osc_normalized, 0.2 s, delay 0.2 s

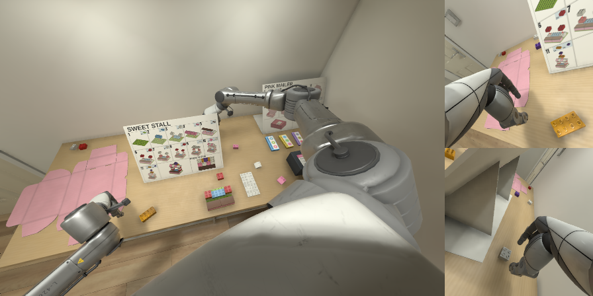R 707 -339 95, 4 -2 -100, 52 86 0, 29, tips 13 19 134, 16 83 136, 7 47 80, -11 44 71. L 494 215 102, 0 0 -100, -98 -21 0, 22, tips 14 -24 134, 16 -78 136, 7 -46 80, -11 -43 71. Base. Head -33 52. Camera 118 -41 735, 51 -33 -79, -54 -84 0

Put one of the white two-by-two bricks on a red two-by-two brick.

[0.007, 0.007, -0.054, 0.006, 0.006, 0.021, 0.43, 0.000, 0.000, 0.000, 0.000, 0.000, 0.000, 0.000, 0.000, 0.000, 0.000, 0.000, 0.000, 0.000, 0.000, 0.000, 0.000, 0.000, 0.000, 0.59, 0.000, 0.000, 0.000, 0.000, 0.000, 0.000, 0.000, 0.000, 0.000, 0.000, 0.000, 0.000, 0.000, 0.000, 0.000, 0.000, 0.000]
